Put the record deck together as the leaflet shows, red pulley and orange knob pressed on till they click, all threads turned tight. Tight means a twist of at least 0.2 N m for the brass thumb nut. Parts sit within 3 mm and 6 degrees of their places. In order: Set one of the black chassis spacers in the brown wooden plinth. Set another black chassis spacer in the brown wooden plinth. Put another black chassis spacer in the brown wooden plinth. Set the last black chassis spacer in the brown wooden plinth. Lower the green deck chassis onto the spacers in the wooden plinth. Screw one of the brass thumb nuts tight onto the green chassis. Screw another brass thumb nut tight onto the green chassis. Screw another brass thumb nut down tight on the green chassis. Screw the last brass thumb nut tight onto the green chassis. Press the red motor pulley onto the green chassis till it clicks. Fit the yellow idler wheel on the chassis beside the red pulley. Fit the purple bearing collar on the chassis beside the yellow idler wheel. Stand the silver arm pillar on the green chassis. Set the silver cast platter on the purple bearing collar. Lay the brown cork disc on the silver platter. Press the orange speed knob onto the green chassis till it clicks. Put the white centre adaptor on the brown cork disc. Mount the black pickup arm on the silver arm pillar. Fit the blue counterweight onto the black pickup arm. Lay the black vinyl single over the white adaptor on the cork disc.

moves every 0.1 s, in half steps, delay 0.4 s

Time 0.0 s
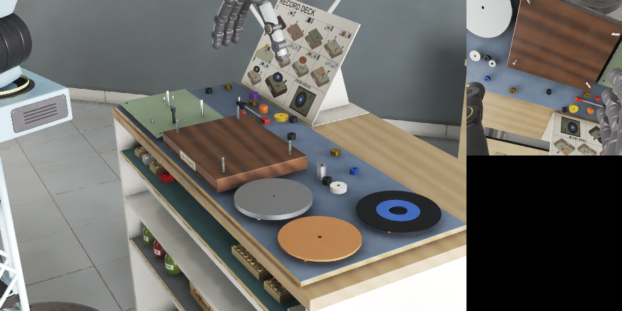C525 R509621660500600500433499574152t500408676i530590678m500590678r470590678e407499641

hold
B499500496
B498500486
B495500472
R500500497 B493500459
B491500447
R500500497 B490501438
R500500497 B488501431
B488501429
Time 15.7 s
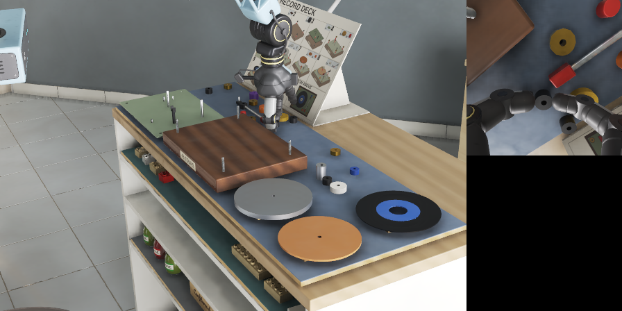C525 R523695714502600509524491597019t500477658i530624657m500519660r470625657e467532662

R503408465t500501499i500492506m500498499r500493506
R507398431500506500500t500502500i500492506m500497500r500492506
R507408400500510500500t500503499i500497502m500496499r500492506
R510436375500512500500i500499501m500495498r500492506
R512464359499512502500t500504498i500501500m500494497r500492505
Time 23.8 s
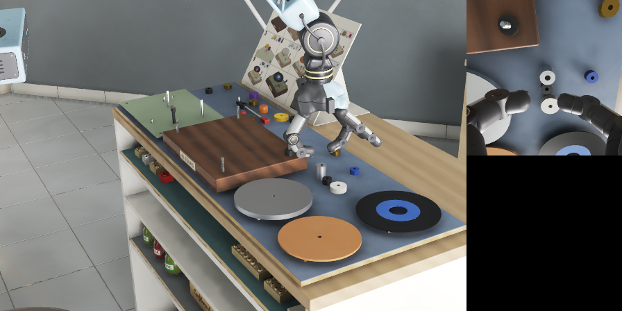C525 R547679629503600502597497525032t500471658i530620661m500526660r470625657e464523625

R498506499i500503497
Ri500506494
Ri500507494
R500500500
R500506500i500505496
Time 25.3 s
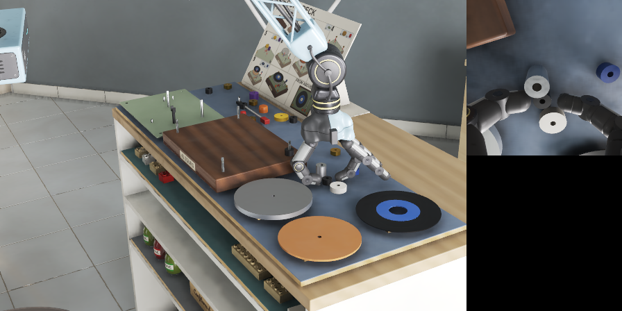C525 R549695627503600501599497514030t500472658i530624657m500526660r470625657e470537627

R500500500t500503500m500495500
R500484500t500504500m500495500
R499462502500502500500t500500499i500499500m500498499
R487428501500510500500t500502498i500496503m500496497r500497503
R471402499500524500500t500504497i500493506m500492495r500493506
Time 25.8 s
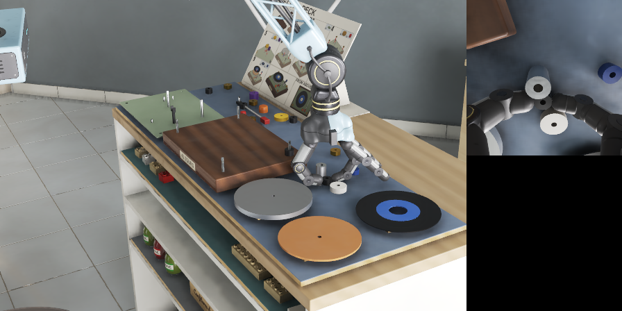C525 R549695627503600501599497514019t500476658i530624657m500518660r470625657e470538627

R447396499500548500500i500492506m500493496r500492506
R426410501502570501500t500506498i500492506m500492497r500492506
R408442501500586503500i500492506r500492506
R398472499500594503500i500492505r500492505
R395492499499598502500i500492505r500492505
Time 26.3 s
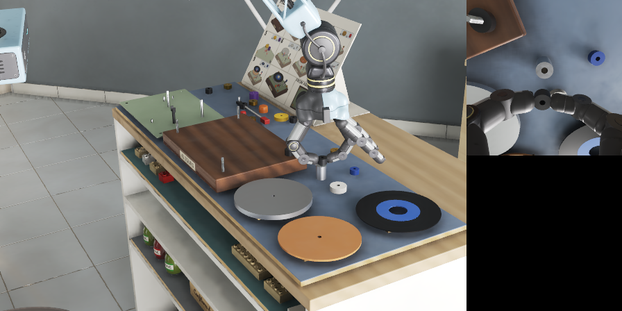C525 R545679627504600500600496501016t500477657i530619661m500516659r470620661e466526628

R394498498499598502500i500492505r500492505
R394500501500598503500i500492505r500492505
R395500499500598503500i500492504m500491496r500492505
R399500497499594502500i500493504r500494503
R405504499499588502500i500494503
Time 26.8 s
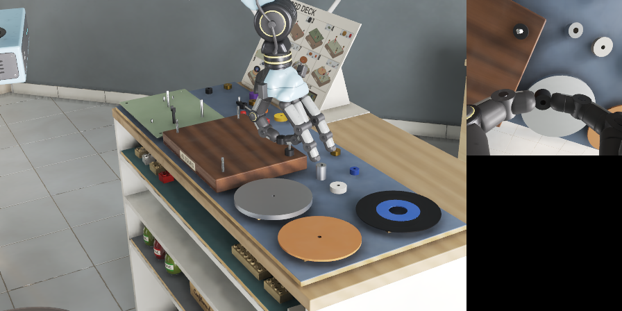C525 R521668627503600498570496429016t500478658i530607670m500517660r470607670e454505641

R425512498499570502500
R445522498499550502500r500497501
R471530499499526502500
R487530501499510502500
R498520499
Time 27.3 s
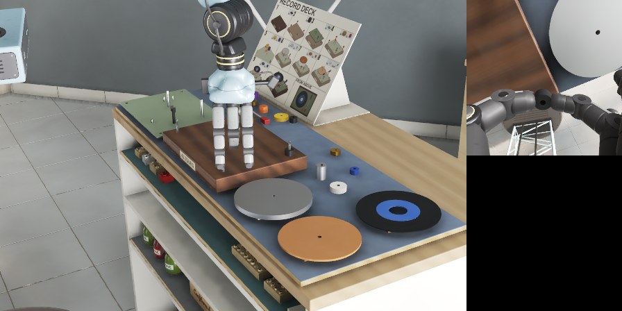C525 R495669626500600497493497400016t500478658i530596676m500517660r470598675e447497653

hold
R500500500
hold
hold
hold
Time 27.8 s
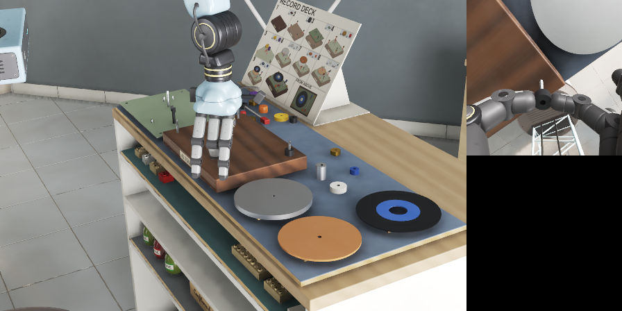C525 R489675626498600496476496403015t500478658i530595676m500517660r470595676e449499655

R500500500
R504502501
hold
R502502501
R500504500
R500508500
R500510500
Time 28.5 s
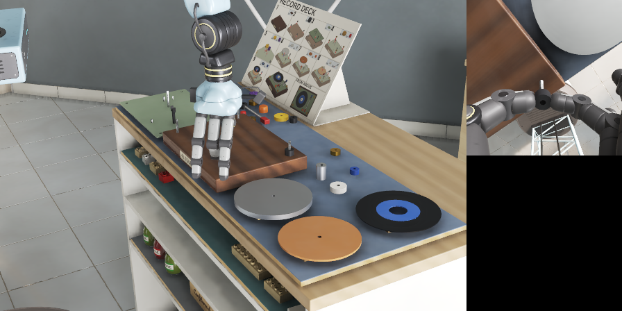C525 R490675626498600496476496403015t500478658i530595676m500517660r470595676e449500655

R500512500
R500510500
R500512500
R500512500
R500512500
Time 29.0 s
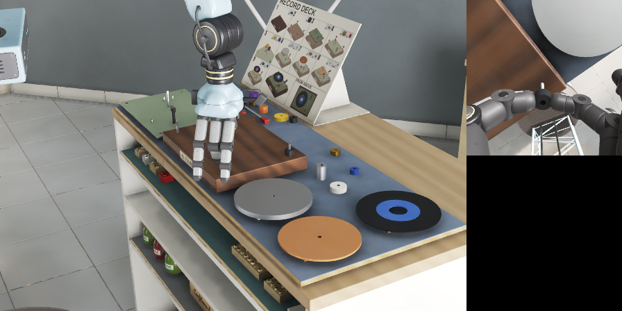C525 R490676626498600496476496403015t500478658i530595676m500517660r470595676e450501655

R500510500
R500510500
R500512500
R500512500
R500510500
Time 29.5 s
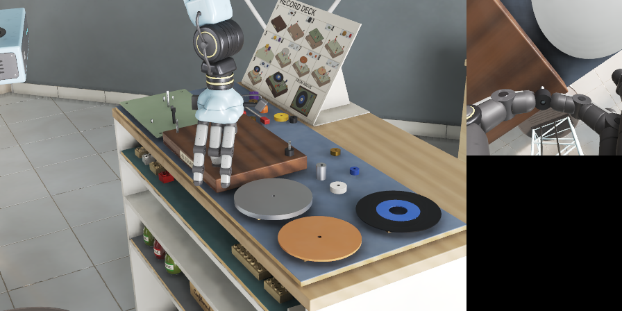C525 R490680626498600496476496403016t500478658i530595676m500517660r470595676e452503654

R500510500
R500512500
R500512500
R500512500
R500510500
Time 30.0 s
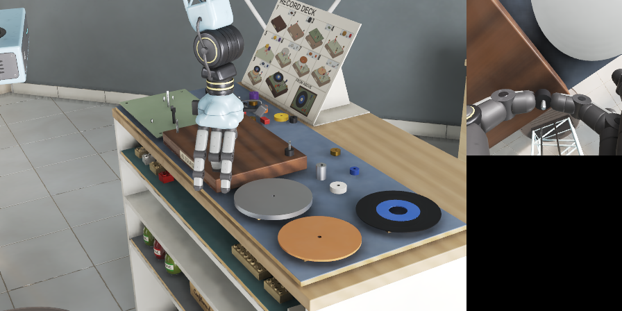C525 R490683626498600496476496403016t500478658i530595676m500517660r470595676e453505653

R500508500
R500500500
hold
hold
hold
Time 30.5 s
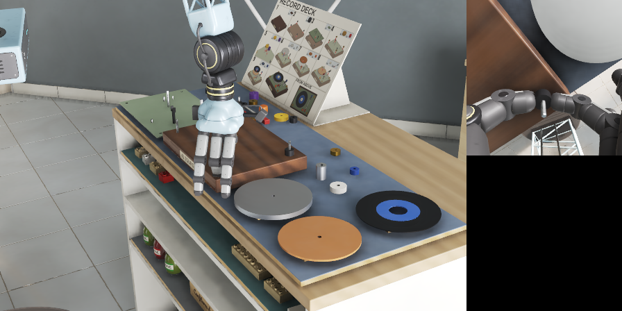C525 R490685626498600496476496403015t500478657i530595676m500517660r470595676e455507652

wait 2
Rt500503499m500493497
Rt500501500m500498499
Rt500499500m500501500
hold
R500500500t500499500
Rt500499500m500501500
Rt500496500m500503500
Rt500494500i500510495m500507500r500510495
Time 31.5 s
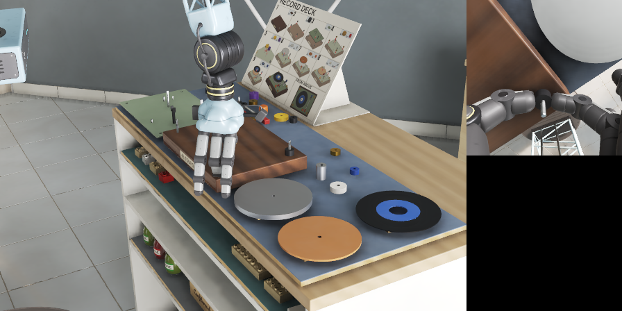C525 R490685626498600496476496403017t500478658i530595676m500517660r470595676e455507652

Rt500493500i500517491r500519489
Ri500519489m500504500r500520488
Rt500496501i500515490m500501500r500517488
Rt500499501i500510492r500512491
Rt500501501i500507494
Ri500505496r500504497
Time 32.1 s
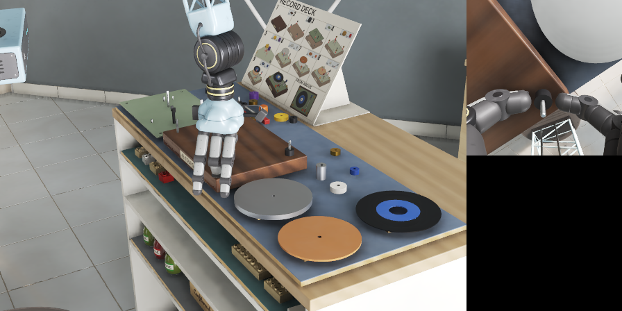C525 R490685626498600496476496403029t500472657i530604672m500524660r470604671e455507652

R498498499t500500501i500508493m500501500
R498484499i500505496
R499464502i500502498r500501499
R500438514500498500500t500501500i500501499m500501500r500501499
R497422532500496500500
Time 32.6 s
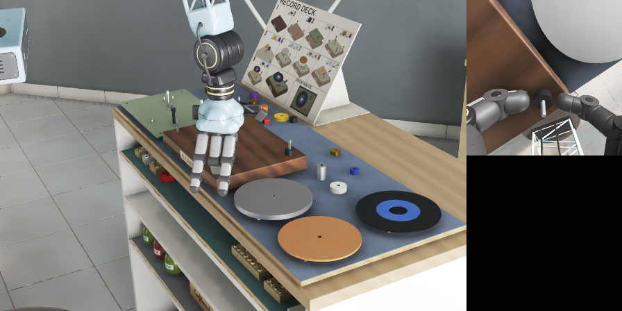C525 R490685627498600496476496403032t500470658i530621661m500525660r470624657e455507652

R492432563500490500500
R490456594500484500500r500502498
R491482623499480502500
R491496641499476502500
R488502648500474500500
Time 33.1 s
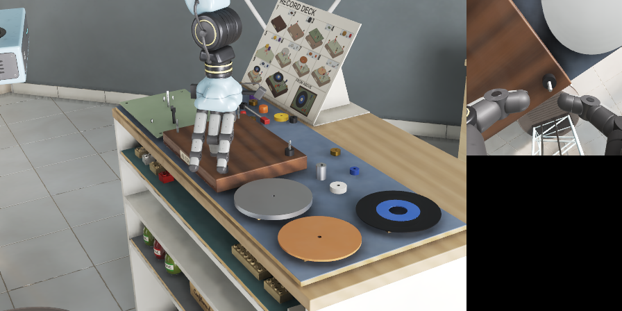C525 R489672631499600496478496403033t500470658i530625657m500526660r470623658e448499657

R486500647502476501500
R486500647502476501500
R488500648500476500500
R488500648501476498500
R488498648503476500500
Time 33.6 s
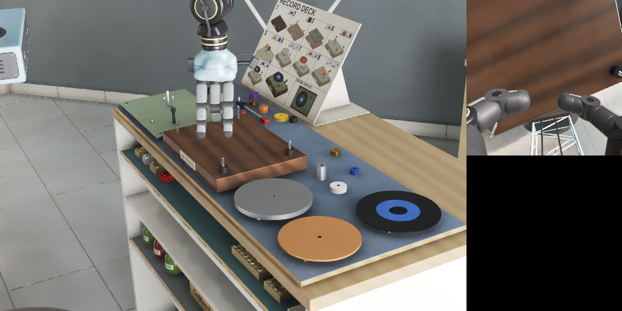C525 R486668665500600496498496400033t500471658i530625657m500527660r470623659e437494678

R488500646502474501500
R488502646500474500500
R486502647500476500500
R488498648503476500500
R489498647503476500500
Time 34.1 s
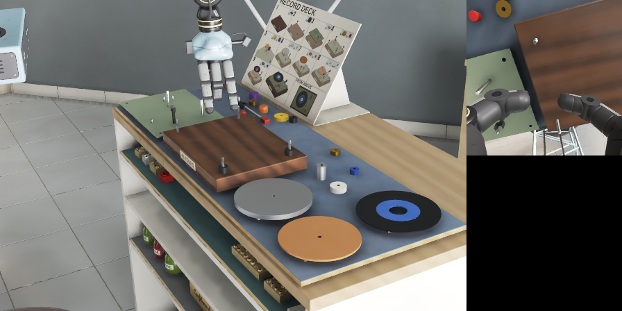C525 R483668703500600496520496402033t500471658i530625657m500527660r470623659e427496700

R489500647502476501500
R486504647500476500500
R488510646501474498500
R488530638503476500500
R491552623503480500500
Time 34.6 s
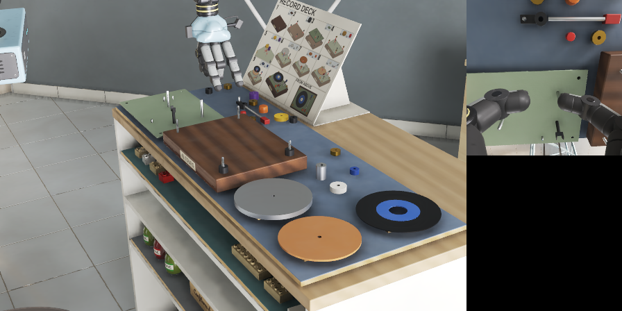C525 R480668742501600496541496409033t500471658i530625657m500527660r470623659e416503719

R495572594503486500500
R495578563501490498500
R498562530501494498500
R500542510503498500500
R501518498
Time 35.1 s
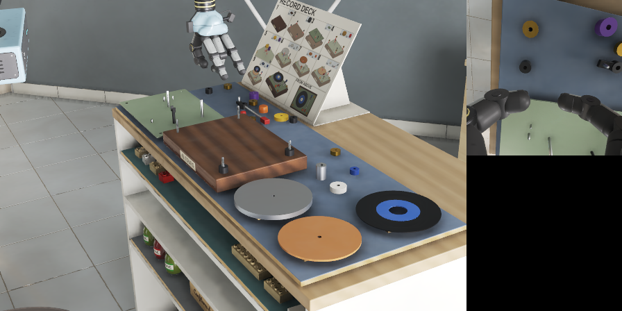C525 R476676777501600496559496419033t500471658i530625657m500527660r470623659e411518734

hold
hold
R501500498
hold
hold
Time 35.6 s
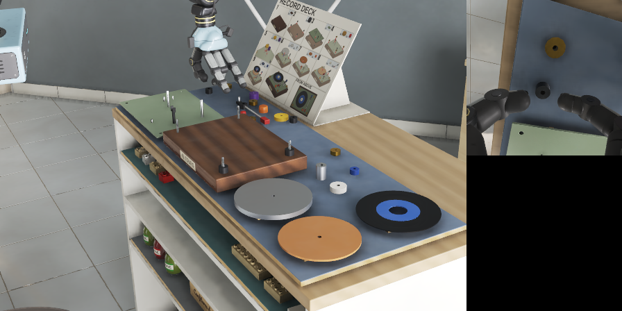C525 R476688784501600497562497421033t500471658i530625657m500527660r470623659e413530741

hold
R501500498
hold
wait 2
R497506500
R496512499
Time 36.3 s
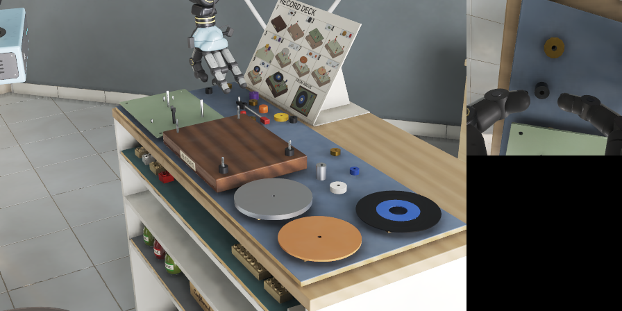C525 R476688783502600497562497421033t500471658i530625657m500527660r470623659e413530740

R496522499
R497528498
R498526499
R500518500t500502500m500498500r500502498
R500512500t500505500m500495500
Rm500495500
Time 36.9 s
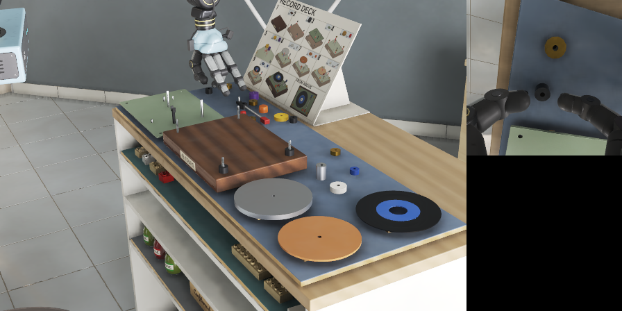C525 R475690783502600497562497421033t500471658i530625657m500527660r470623659e413532741

R500502500t500504500m500495500
Rt500503500m500495500
Rt500503500m500495500
R500496500t500504499m500495500
R500482500t500500499m500499499
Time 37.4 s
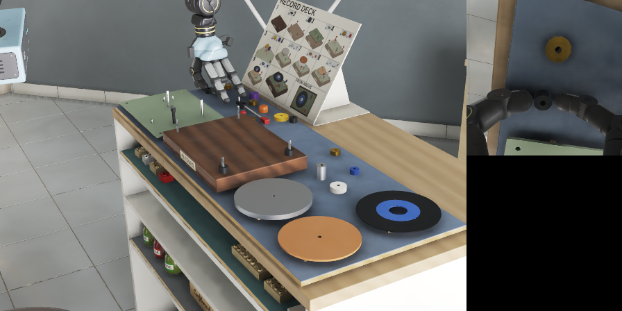C525 R475695783501600497562497421027t500473658i530625657m500524660r470622660e414535742

R500462497t500501498i500497502m500496497r500501499
R497432483500506500500t500503497i500493506m500493495r500497502
R492408463500512500500t500504497i500493506m500492496r500493506
R488396430500522500500t500505498i500492506m500492497r500492506
R484404398500532500500i500492506r500494504
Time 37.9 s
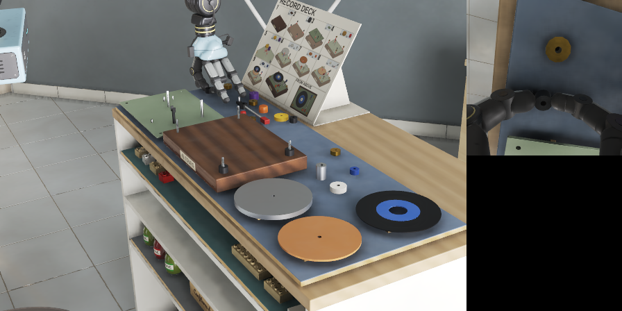C525 R475694783502600497562497421018t500477658i530625657m500518661r470622660e414534741

R479434370499540502500i500492506r500496503
R477464356499546502500i500492505r500494504
R474486349497550500500i500492505
R475496348497550500500t500505498i500492505r500498501
R474500349499548502500i500492504r500498501
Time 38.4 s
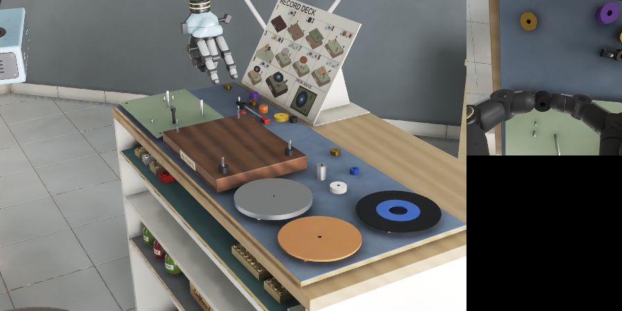C525 R473672770502600498549497413016t500477657i530614665m500517659r470611668e408513733

R475502348499548502500
R475500348499548502500i500496502r500496502
R473500351497548500500i500495502
R476500358497546500500r500496502
R479504370499542502500r500496502
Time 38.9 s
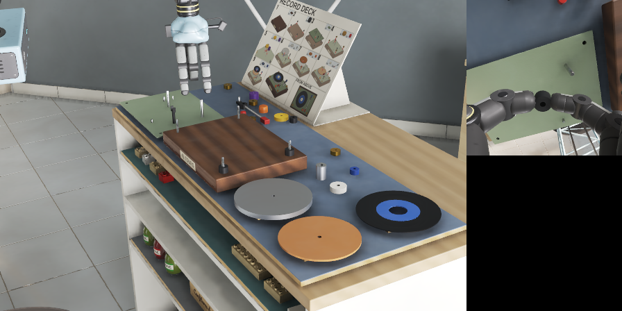C525 R467667732501600497508497400016t500477657i530602673m500517659r470606671e409497718

R482516397499532502500
R488530428499524502500
R493536461497512500500r500497501
R498532486497504500500
R500518497
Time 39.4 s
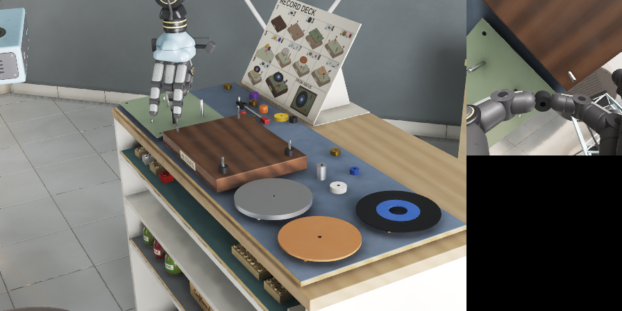C525 R461667695499600497467497406016t500478657i530595676m500517659r470601674e418490701

Rr500497501
hold
R500500500
hold
hold
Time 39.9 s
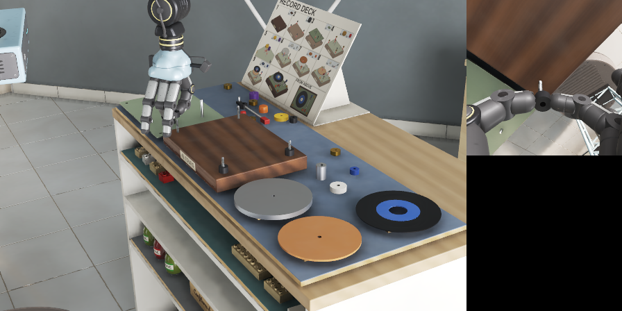C525 R459674685498600496457496410016t500478657i530594676m500517659r470597676e427493695

hold
R499500502
hold
hold
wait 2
R503502500
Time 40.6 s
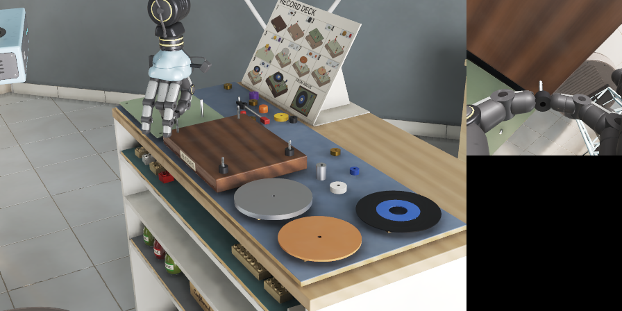C525 R459674685498600496457496410016t500478657i530594676m500517659r470594676e427494695

R506502502
hold
R502502501
R500506500
R500510500
R500512500
R500512500
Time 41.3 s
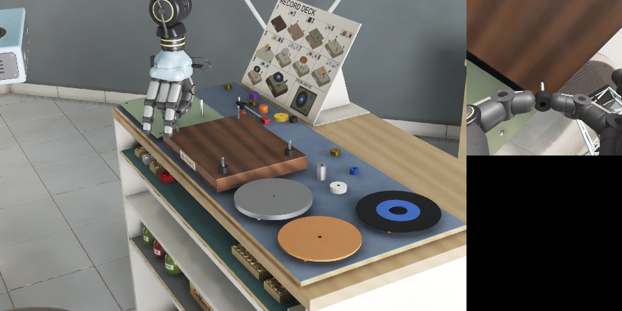C525 R460675685498600496457496410016t500478657i530594676m500517659r470594676e427494696

R500512500
R500510500
R500510500
R501512498
R501512498
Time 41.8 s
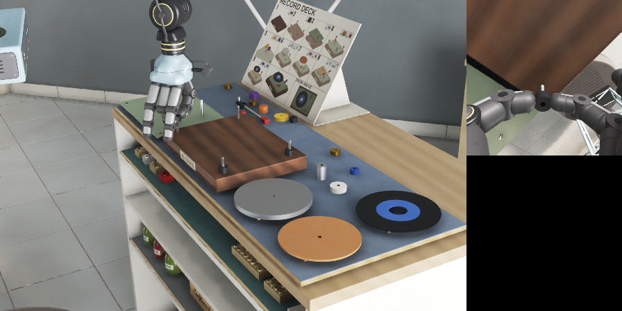C525 R460678685498600496457496410016t500478657i530594676m500517659r470594676e429496696

R500512500
R499510502
R500510500
R501510498
R498512499
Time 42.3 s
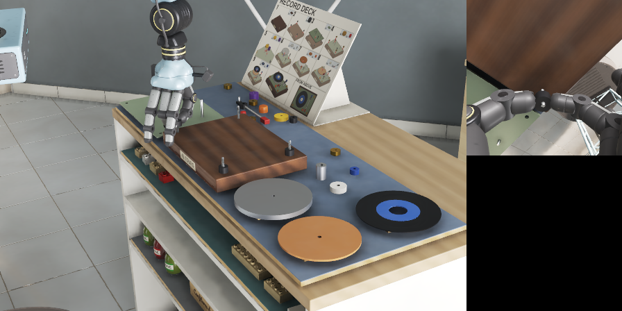C525 R460681685498600496457496410016t500478657i530594676m500517659r470594676e432498695

R498512499
R500512500
R500510500
R500510500
hold
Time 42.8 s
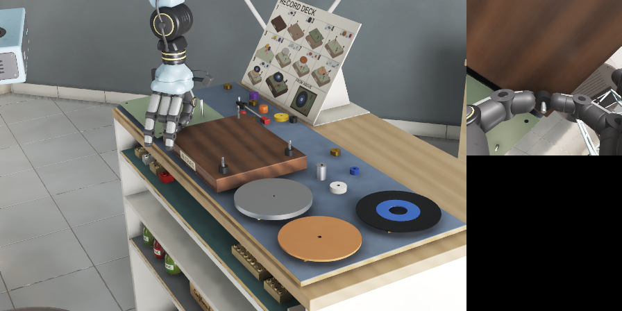C525 R459684685498600496457496410016t500478657i530594676m500517659r470594676e435500694

R500500500
hold
hold
hold
hold
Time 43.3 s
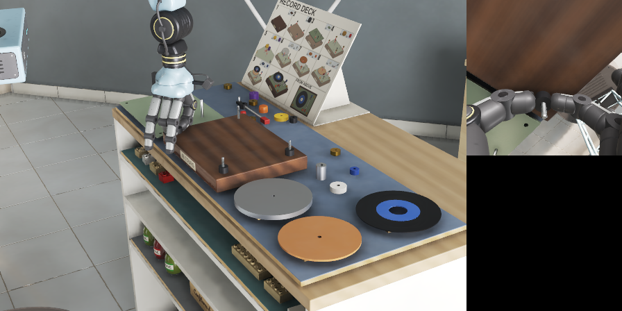C525 R460685685498600496457496410016t500478657i530594676m500517659r470594676e437502693

hold
Rt500503499m500493497
Rt500501500m500497499
Rt500499500m500500501
R500500500m500501500
Rt500499500
Rt500499500m500501500
Rt500497500m500503500
Rt500494500i500509496m500507500r500509496
Ri500517491r500517491
Rt500495501i500517490m500504500r500517490
Ri500516489r500516489
Ri500514489r500514489
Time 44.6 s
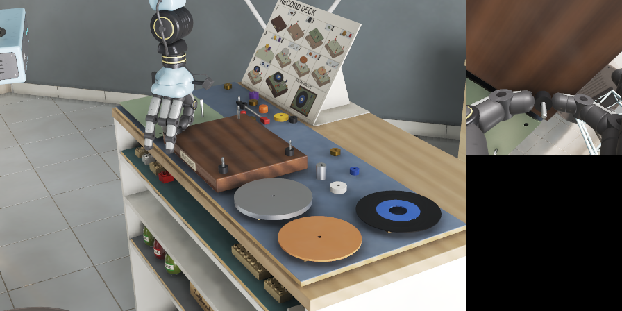C525 R460685685498600496457496410021t500476657i530594676m500519660r470594676e437502693

R500498500t500497501i500511492m500501500r500511492
R500484500t500497501i500507495r500507495
R500466500t500498501m500501500
R511440505t500502500
R528424512500498500500t500503500
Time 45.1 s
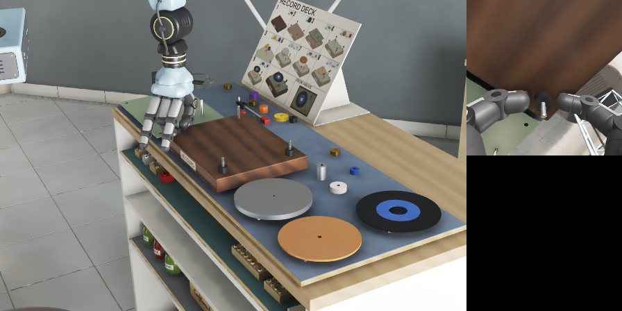C525 R460685685498600496457496410032t500470657i530615664m500525660r470615664e437502693

R561436528500496500500i500501499r500500499
R589462541500494500500
R617486553499492502500r500502498
R634496560500490500500i500502498
R639500564500488500500
